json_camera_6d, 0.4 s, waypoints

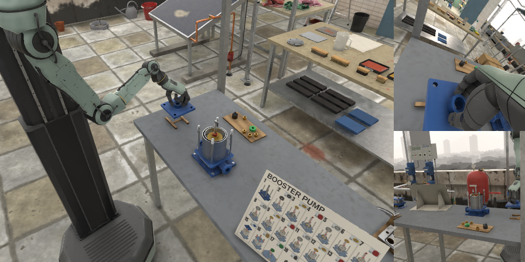R -106 -155 1571, 0 75 66, 100 -5 5, 38, tips 19 27 148, 31 83 150, 8 85 150, -14 51 68. Base. Camera 1049, 0 -76 -65
{"arm": {"position": [-0.106, -0.155, 1.571], "rotation": [-0.070, -0.654, 0.753, 0.998, -0.045, 0.054], "gripper": 0.038, "thumb": [0.019, 0.027, 0.148], "index": [0.031, 0.083, 0.150], "middle": [0.008, 0.085, 0.150], "ring": [-0.014, 0.051, 0.068]}, "base": [0.000, 0.000, 0.000]}

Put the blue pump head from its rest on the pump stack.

{"arm": {"position": [-0.069, -0.175, 1.480], "rotation": [-0.070, -0.652, 0.755, 0.998, -0.043, 0.056], "gripper": 0.023, "thumb": [0.022, 0.060, 0.138], "index": [0.029, 0.066, 0.146], "middle": [0.007, 0.067, 0.144], "ring": [-0.014, 0.051, 0.067]}, "base": [0.000, 0.000, 0.000]}
